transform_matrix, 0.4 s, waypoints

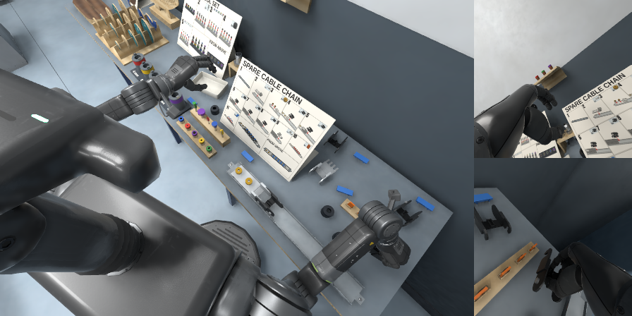R 311 -500 68, 0 1 -100, -13 -99 -1, 7, tips 15 32 124, 16 64 125, 7 44 64, -10 41 57, -22 42 51. L 469 200 330, 68 -19 -71, -68 19 -71, 41, tips 15 -19 124, 24 -75 125, 6 -74 125, -10 -40 66, -22 -39 59. Base. Camera 48 -163 817, 39 25 -88, 49 -87 -3
right matrix: 0.992 -0.127 -0.002 0.311 -0.127 -0.992 0.010 -0.500 -0.003 -0.010 -1.000 0.068; gripper: 0.007; thumb: 0.015 0.032 0.124; index: 0.016 0.064 0.125; middle: 0.007 0.044 0.064; ring: -0.010 0.041 0.057; little: -0.022 0.042 0.051
left matrix: -0.267 -0.682 0.681 0.469 -0.964 0.185 -0.193 0.200 0.006 -0.708 -0.707 0.330; gripper: 0.041; thumb: 0.015 -0.019 0.124; index: 0.024 -0.075 0.125; middle: 0.006 -0.074 0.125; ring: -0.010 -0.040 0.066; little: -0.022 -0.039 0.059
base: 0.000 0.000 0.000

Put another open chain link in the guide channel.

right matrix: 0.942 0.337 -0.015 0.318 0.337 -0.941 0.040 -0.471 -0.001 -0.043 -0.999 0.094; gripper: 0.000; thumb: 0.019 0.058 0.113; index: 0.020 0.036 0.114; middle: 0.007 0.044 0.063; ring: -0.011 0.043 0.055
left thumb: 0.015 -0.018 0.124; middle: 0.006 -0.075 0.125; ring: -0.010 -0.040 0.065; little: -0.022 -0.039 0.060
